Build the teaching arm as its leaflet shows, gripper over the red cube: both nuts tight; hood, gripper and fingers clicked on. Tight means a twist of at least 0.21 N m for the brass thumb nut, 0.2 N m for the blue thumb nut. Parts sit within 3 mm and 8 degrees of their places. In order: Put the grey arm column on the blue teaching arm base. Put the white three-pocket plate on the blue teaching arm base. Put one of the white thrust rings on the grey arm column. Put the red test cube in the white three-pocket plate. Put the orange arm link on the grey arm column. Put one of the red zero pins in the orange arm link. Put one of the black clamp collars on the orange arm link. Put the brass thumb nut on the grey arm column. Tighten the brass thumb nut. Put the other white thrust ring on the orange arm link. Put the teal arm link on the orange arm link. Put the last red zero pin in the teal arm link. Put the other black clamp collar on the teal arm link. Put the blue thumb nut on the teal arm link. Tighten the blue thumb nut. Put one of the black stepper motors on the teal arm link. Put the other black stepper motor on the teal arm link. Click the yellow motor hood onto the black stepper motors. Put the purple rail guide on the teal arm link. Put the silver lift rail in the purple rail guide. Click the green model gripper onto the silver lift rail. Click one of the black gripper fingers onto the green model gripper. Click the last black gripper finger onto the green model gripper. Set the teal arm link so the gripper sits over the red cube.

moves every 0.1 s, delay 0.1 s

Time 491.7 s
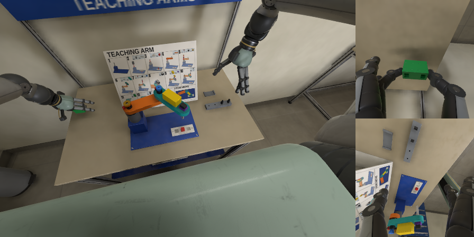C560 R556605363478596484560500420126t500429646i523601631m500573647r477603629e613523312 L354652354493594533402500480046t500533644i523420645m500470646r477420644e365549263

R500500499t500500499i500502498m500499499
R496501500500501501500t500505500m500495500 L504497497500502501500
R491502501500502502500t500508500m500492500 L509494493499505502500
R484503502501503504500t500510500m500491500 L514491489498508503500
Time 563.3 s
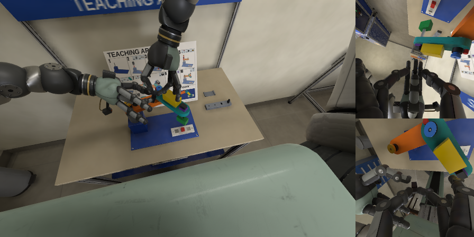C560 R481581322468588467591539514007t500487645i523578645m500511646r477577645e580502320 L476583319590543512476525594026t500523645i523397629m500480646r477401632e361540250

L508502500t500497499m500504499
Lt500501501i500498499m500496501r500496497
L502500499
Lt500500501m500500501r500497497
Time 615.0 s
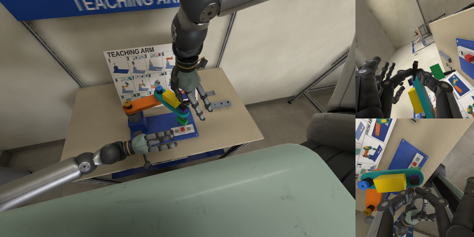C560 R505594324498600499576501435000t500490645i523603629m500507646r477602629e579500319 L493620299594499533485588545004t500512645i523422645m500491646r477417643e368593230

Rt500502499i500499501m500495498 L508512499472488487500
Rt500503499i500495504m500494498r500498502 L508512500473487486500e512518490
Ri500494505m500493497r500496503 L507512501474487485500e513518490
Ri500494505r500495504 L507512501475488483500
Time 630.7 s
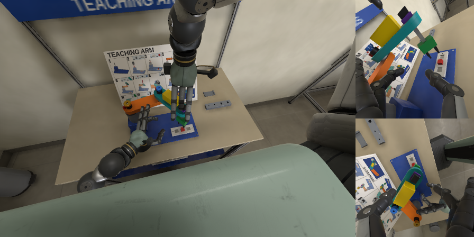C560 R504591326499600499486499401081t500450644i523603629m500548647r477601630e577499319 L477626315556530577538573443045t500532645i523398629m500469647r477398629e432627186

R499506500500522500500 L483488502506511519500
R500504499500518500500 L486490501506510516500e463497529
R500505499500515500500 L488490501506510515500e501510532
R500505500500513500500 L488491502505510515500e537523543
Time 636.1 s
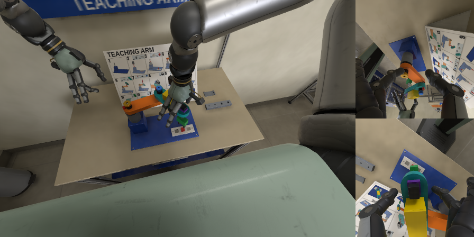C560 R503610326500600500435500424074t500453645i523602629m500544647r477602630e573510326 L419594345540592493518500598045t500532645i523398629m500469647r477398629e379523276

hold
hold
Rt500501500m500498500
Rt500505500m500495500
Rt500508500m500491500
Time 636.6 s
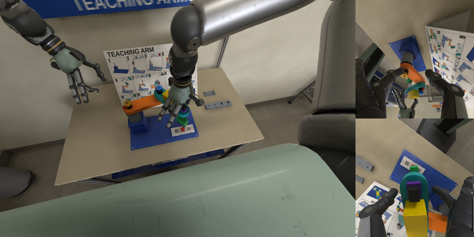C560 R503611326500600500435500424073t500453645i523601630m500544647r477603629e573511327 L419594346540592493518500598045t500532645i523398629m500469647r477398629e379523277

Rt500511500m500489500
Rt500504500m500498500
Rt500510499i500500499m500485498r500498502
Rt500501500i500501499m500499500r500499500
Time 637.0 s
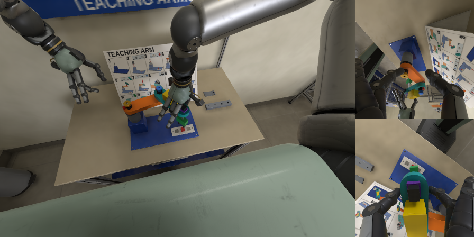C560 R503611326500600500435500424057t500462645i523601631m500536647r477603629e573511327 L419594346540592493518500598045t500532645i523398629m500469647r477398629e379523277

Ri500502498r500500499
Rt500514497i500502499m500480495r500498502
Rt500528492i500499501m500460485r500496503
Rt500537486i500495504m500449474r500494505
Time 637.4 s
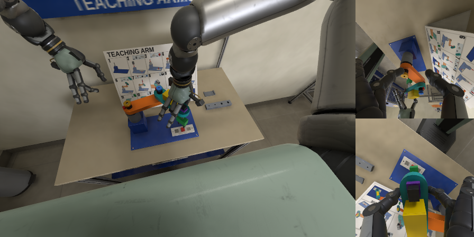C560 R503611326500600500435500424051t500464645i523600631m500532646r477602630e573511327 L419594346540592493518500598045t500532645i523398629m500469647r477398629e379523277

Rt500533489i500494505m500454478r500494505
Rt500531490i500493505m500457481r500494505
Rt500527492i500494505m500460484r500493505
Rt500525493i500494504m500463486r500493505
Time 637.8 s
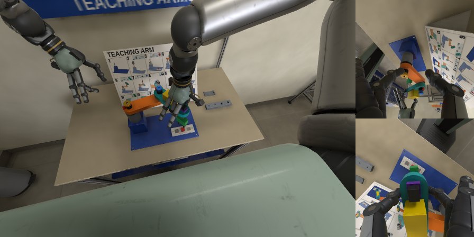C560 R503611326499600500435499424049t500465644i523593637m500532646r477594636e573511327 L419594346540592493518500598045t500532645i523398629m500469647r477398629e379523276

Rt500524494i500494504m500465488r500493504
Rt500523494m500466488r500493504
Rt500522495i500496503m500467489r500493504
Rm500468489r500493504
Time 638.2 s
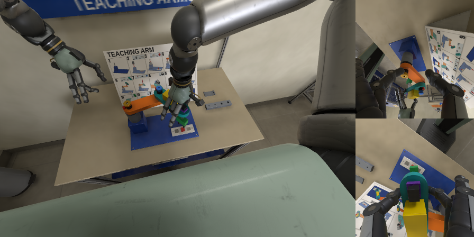C560 R503611326499600500435499424050t500465644i523587641m500532646r477586641e573511327 L419594346540592493518500598045t500532645i523398629m500469647r477398629e379523276

Ri500499501r500494503
R502499500501499500500t500522495i500502499m500469490
R502499501501498500500
R503499501500497500500t500521495r500498501
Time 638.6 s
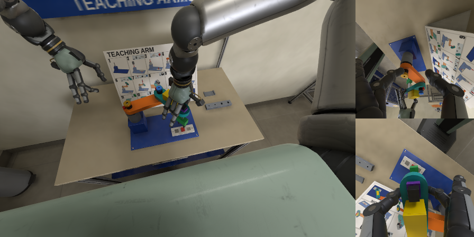C560 R503611327499600500436500423050t500465645i523587642m500532646r477579645e573511327 L419594346540592493518500598045t500532645i523398629m500469647r477398629e379523276

R504499501500496500500
R504499501500496499500
R504499500500497499500
R504499499
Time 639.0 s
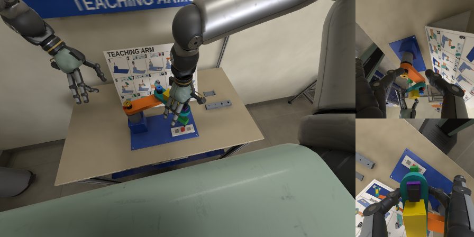C560 R504611327500600500439500420050t500465645i523587641m500532646r477578645e574511327 L419594345540592493518500598045t500532645i523398629m500469647r477398629e379523276

Re500497499
Rm500469490
hold
hold
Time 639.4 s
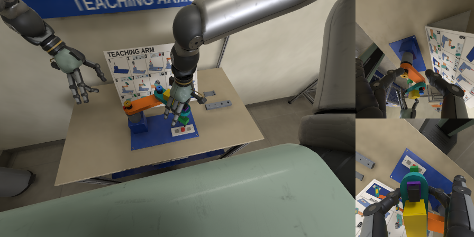C560 R504611328500600500440500420050t500465645i523587641m500532646r477578645e574510326 L419594345540592493518500598045t500532645i523398629m500469647r477398629e380523276

R504499499
R506499498
R507499498
R507499498
Rt500519495m500470490
hold
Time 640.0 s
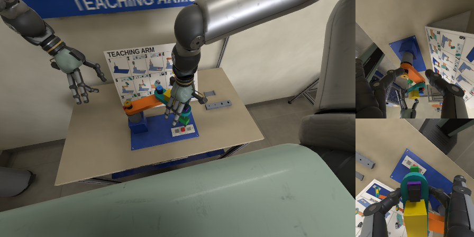C560 R505611327499600500440500420050t500466645i523587641m500533646r477578645e575510326 L419594345540591493518500598045t500532645i523398629m500469647r477398629e380523276

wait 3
R507500498
R508500498
R508499498
R508499499
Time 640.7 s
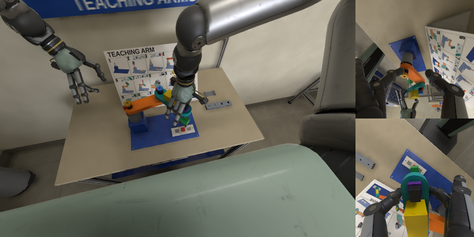C560 R506611327499600500440499420050t500466644i523587641m500534646r477578645e576510326 L419594345540591493518500598045t500532645i523398629m500469647r477398629e380523276

Rm500467490
hold
R507499498
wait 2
R505500499
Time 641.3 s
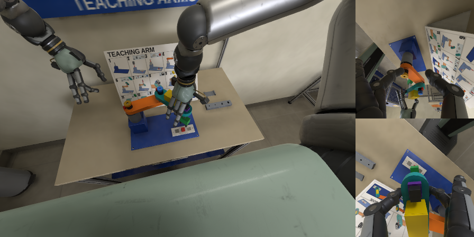C560 R506611327499600500440499420050t500466644i523587641m500534647r477578645e577510326 L419594345540591493518500598045t500532645i523398629m500469647r477398629e380523276

R503500499
R501499499
R500499499
hold
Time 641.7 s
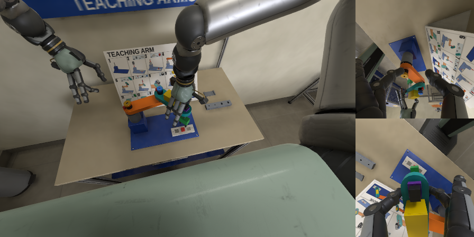C560 R505611327500600500440500420050t500466644i523587641m500534646r477578645e575510326 L419594345540592493518500598045t500532645i523398629m500469647r477398629e379523276

Rt500518496m500468490
R502499499501499500500
hold
hold
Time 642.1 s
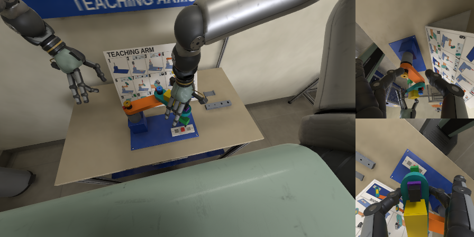C560 R505611327500600500441500420050t500466645i523587641m500533646r477578645e575510326 L419594345540592493518500598045t500532645i523398629m500469647r477398629e379523276

R501499500 L505500497500499501500
R501499501 L509501495500498502500e501497500
L514501492499496505500e502493499
R501499499 L518502490499494507500e503491499
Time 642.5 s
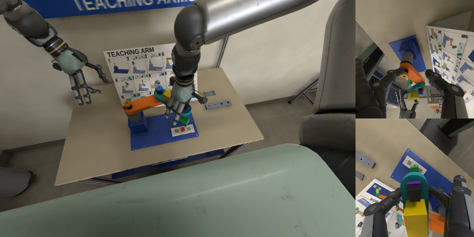C560 R505611328500600500441500420050t500466645i523587641m500533646r477578645e575510326 L421595344537592493516501599045t500532645i523398629m500469647r477398629e379523276

Rt500518496m500470491 L523503489499491510500e506488501
L526504487499488512500e510485503
L529504486499486513500e515481506
L529505485500486514500e521478509
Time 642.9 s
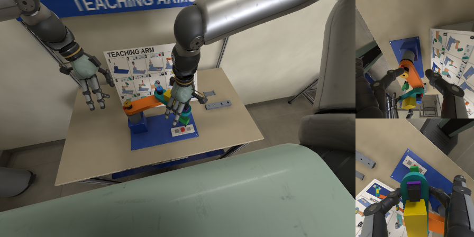C560 R505611328500600500441500419050t500465645i523587641m500533646r477578645e575510326 L431597340523597496500504600045t500532645i523398629m500469647r477398629e381518275

L526504486500487513500e521483511
L523504488501489510500e519490512
L520504490501491508500e519490511
L516503491500494506500e519488508
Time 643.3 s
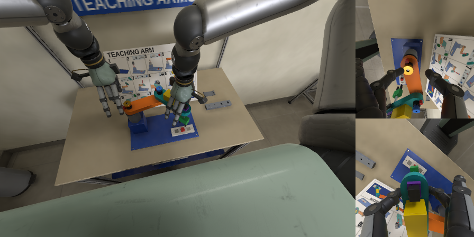C560 R505611328500600500441500419050t500465645i523587641m500533646r477578645e574510326 L441600335505600499481502598045t500532645i523398629m500469647r477398629e389510279

L512501493500496504500e514491506
L509501495501497502500e508497505
L504500497
hold
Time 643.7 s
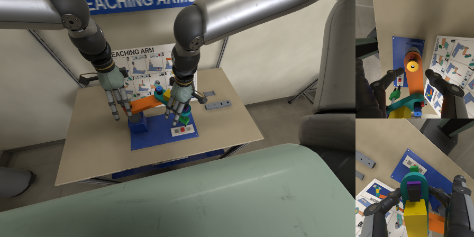C560 R505611328499600500441500419050t500465645i523587641m500533646r477578645e574510326 L445601333500600500475500597045t500532645i523398629m500469647r477398629e394507282

hold
hold
hold
L502503497t500499499m500502499
L502507496t500493498i500502502m500511497r500501501
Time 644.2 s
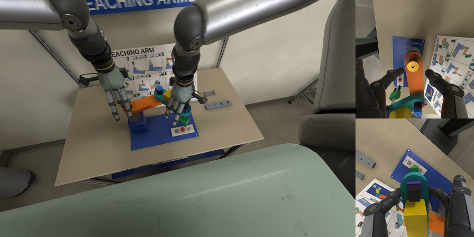C560 R505611328500600500441500419050t500465645i523587641m500533646r477578645e574510326 L445601332500600500475500597045t500532645i523398629m500469647r477398629e394507281

L502511496t500498500i500499500m500502500r500500499
L501514497t500496500i500500501m500506499r500501500
L501513498t500500501i500500499m500497501r500499499
L501508498r500496496
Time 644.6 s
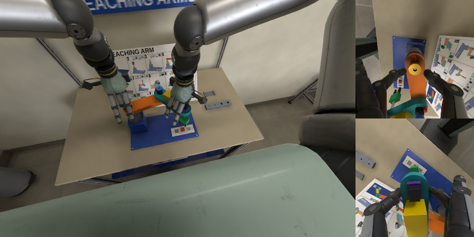C560 R505611328500600500441500419050t500465645i523587641m500533646r477578645e574510326 L446606331500600500475500597036t500529644i523397629m500475646r477400631e394509283

L501504498i500499499r500496496
Lr500496496
Lr500498498
hold
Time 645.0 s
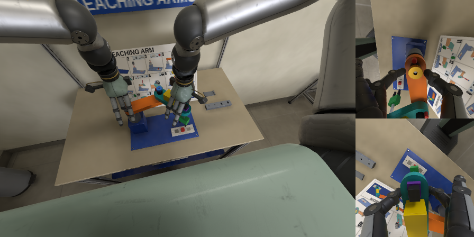C560 R505611328500600500441500419050t500465645i523587641m500533646r477578645e574510326 L446608331500600500475500597038t500529645i523397629m500473646r477401632e394511284

hold
hold
hold
L500499499
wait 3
L500498500t500496500m500503500r500496497
R500500499 Lt500495500m500504500
Lt500495500m500505500
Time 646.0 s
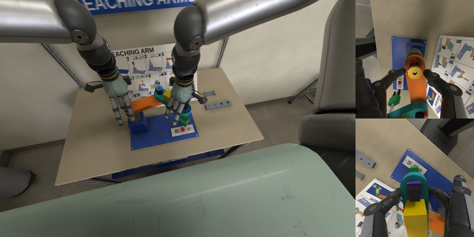C560 R505611328500600500441500419050t500465645i523587641m500533646r477578645e574510326 L445608332500600500475500597036t500527645i523397629m500474646r477400631e394511284

R501500499 Lt500495500m500504500
Lt500499500m500501500
L501499499500504500500t500490497i500503502m500515495r500502502
L501499499500522501500t500480492i500506505m500530487r500505504
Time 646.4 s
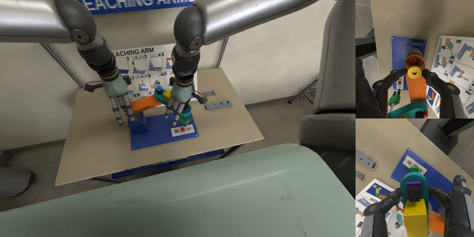C560 R505611328500600500441500419050t500465645i523587641m500533646r477578645e574511327 L446608332500600500476500597029t500524645i523397629m500477646r477397629e394510284

L501499499500538501500t500473488i500506505m500538480r500506505e507493500
L501499499500529500500t500475489i500506505m500535482r500506505
L500499499500511500500i500506505r500506505
Lt500477490i500507505m500533484r500506505
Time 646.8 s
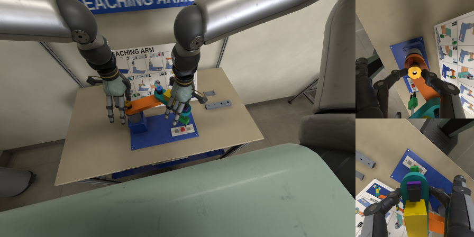C560 R505611328499600500441500419050t500465645i523587641m500533646r477578645e574510326 L446608332500600500514500599025t500522644i523404635m500479646r477403634e395508283

Lt500478491i500507504m500532485r500507505
Li500507504
L500499499500511500500t500479491i500507504m500531486
L500499499500531500500i500507504r500502501
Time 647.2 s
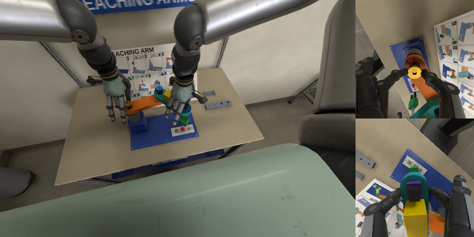C560 R505611328500600500441500419050t500465645i523587641m500533646r477578645e574510326 L446608332500600500516500599025t500522644i523412640m500479646r477411640e395508283

L501499498500536500500i500507504m500531486r500503501
L504499497500522500500t500480492i500507503m500529487r500503502
Lr500504502
Lr500505503
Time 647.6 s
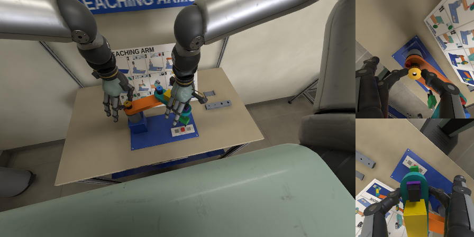C560 R505611328500600500441500419050t500465645i523587641m500533646r477578645e575510326 L445608332499600500550501586025t500522644i523421644m500480646r477414641e396507283

Lm500528487r500502501
L502499498500509499500r500502501
L502499498500527500500m500528488e505493499
L502499498500532500500
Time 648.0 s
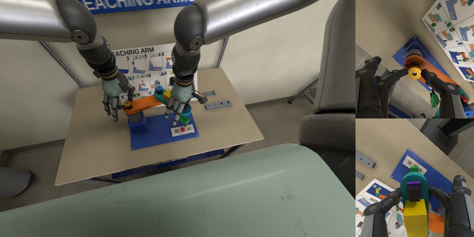C560 R505611328500600500441500419050t500465645i523587641m500533646r477578645e575510326 L445608332500600500560500580025t500522644i523422645m500479646r477417643e396506283

L502499497500519500500m500529487r500502501
hold
hold
Lt500485494m500522491
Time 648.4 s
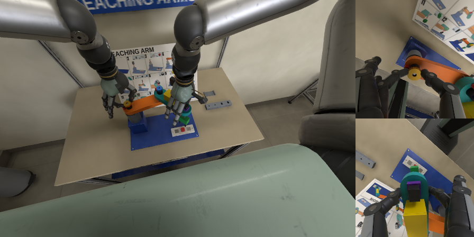C560 R505611328500600500441500419050t500465645i523587641m500533646r477578645e575510326 L445608332499600500577500564024t500522644i523422645m500480646r477419644e398504282

R501499499 Lt500494498m500509497
Lt500501500m500500501r500499500
Lm500499500
hold
Lt500500499m500500499
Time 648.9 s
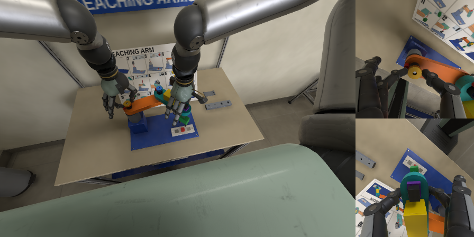C560 R505611328500600500441500419050t500465645i523587641m500533646r477578645e574510326 L445608331500600500577500564029t500524645i523422645m500478647r477418644e398504282

Lt500502500i500497499m500498500r500498498
L500499499t500506500i500491496m500494500r500493496
L501495499t500507500i500484491m500493500r500487492
L501490499t500503500i500484490m500498500r500486490
